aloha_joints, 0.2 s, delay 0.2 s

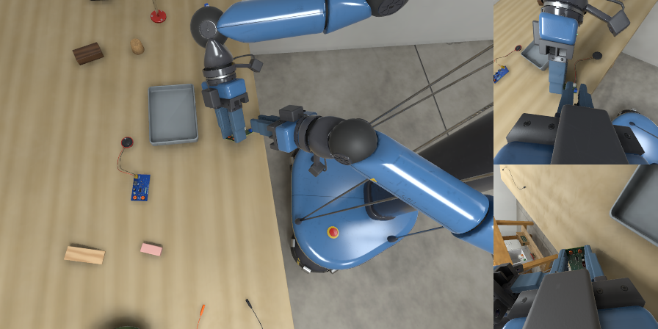R joints -8 23 58 44 -93 -41, 502 0 33, -25 66 -71, 63 -44 -64, 34. L joints -31 -15 107 4 -44 -30, 445 -13 68, 62 -43 -66, -74 -60 -31, 13. Torso joints 733. Camera 502 280 650, -5 -32 -95, -100 -4 7
[-0.533, -0.256, 1.873, 0.075, -0.763, -0.517, 0.14, -0.141, 0.402, 1.011, 0.763, -1.618, -0.719, 0.36, 0.733]

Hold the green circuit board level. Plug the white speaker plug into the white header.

[-0.414, -0.409, 2.064, 0.195, -0.816, -0.676, 0.14, -0.227, 0.343, 1.207, 0.546, -1.612, -0.547, 0.26, 0.733]
